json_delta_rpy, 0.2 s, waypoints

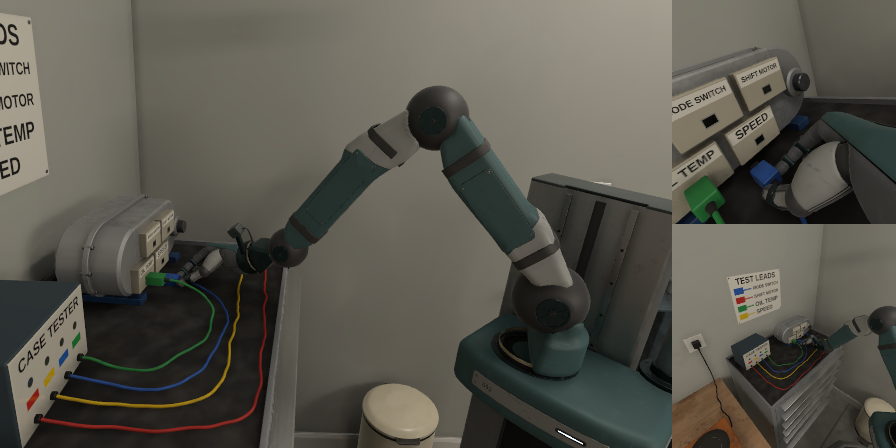R 406 -573 12, 79 -29 -54, -35 -94 -2, 6, tips 15 31 124, 16 61 125, 7 43 71. Base. Camera 785 216 448, -67 -66 -33, -72 69 9

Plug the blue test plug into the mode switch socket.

{"arm": {"position": {"x": 0.1, "y": -0.1, "z": -0.1}, "grip": 0.00, "thumb": {"thumb_x": 0.1, "thumb_y": 4.1, "thumb_z": -1.1}, "index": {"index_x": 0.4, "index_y": -4.1, "index_z": -1.2}, "middle": {"middle_x": 0.0, "middle_y": 0.0, "middle_z": -2.7}}, "base": {"forward": 0.1, "left": 0.0, "turn_left": 0.0}}
